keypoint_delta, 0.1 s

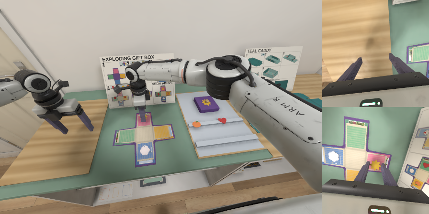R -95 464 394, 0 100 0, -14 0 99, 45. L -385 443 294, 0 100 0, 99 0 14, 104. Base. Head -10 45. Camera 506, 0 71 71, 100 0 0

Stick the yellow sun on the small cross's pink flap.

R500510501499500504501500496 B500500500
